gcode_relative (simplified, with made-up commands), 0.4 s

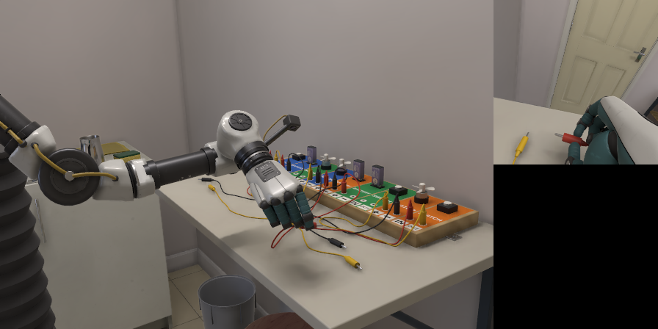R 498 -562 939, 25 -33 -91, -38 -90 22, 1, tips 18 34 106, 18 57 108, 7 44 66, -10 42 59, -21 40 53. Base. Camera 23 -1074 1261, 55 79 -28, 81 -58 -5

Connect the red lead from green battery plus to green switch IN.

G91 G1 X0.8 Y-0.4 Z1.8 A-0.4 B0.1 C0.3 S0.2
M100 (middle) 0.0 -0.2 1.2
M100 (ring) -0.9 -0.4 1.1
